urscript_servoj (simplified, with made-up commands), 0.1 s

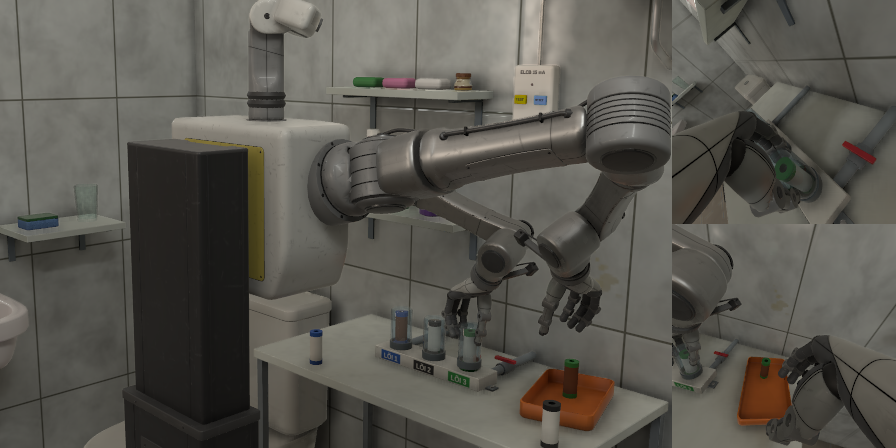R joints 78 104 -104 130 -134 22 -94, 454 -344 998, 7 38 -92, 99 -11 3, 58, tips 13 14 134, 25 88 135, 6 88 135, -11 88 132. L joints 86 2 -94 60 -106 101 -30, 553 -82 888, 0 0 -100, -28 -96 0, 44, tips 14 -21 134, 25 -81 135, 7 -81 134, -11 -76 132. Torso joints 786. Base. Camera -858 -1099 1458, 69 70 -19, 71 -70 1
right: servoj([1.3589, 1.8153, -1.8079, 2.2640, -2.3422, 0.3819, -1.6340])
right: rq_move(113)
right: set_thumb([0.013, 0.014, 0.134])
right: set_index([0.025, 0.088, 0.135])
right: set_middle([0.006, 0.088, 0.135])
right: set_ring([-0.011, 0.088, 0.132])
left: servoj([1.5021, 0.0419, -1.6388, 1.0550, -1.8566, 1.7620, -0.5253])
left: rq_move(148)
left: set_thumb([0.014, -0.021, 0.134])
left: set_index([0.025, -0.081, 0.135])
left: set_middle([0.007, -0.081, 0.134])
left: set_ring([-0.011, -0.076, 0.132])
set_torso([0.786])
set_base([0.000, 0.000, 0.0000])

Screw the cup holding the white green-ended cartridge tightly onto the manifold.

right: servoj([1.3600, 1.8133, -1.8091, 2.2602, -2.3372, 0.3807, -1.6385])
right: rq_move(112)
left: servoj([1.5555, 0.1128, -1.7109, 1.2769, -1.9807, 1.5970, -0.7472])
left: rq_move(185)
left: set_thumb([0.013, -0.039, 0.131])
left: set_index([0.024, -0.069, 0.133])
left: set_middle([0.007, -0.074, 0.133])
set_base([0.000, 0.000, 0.0002])
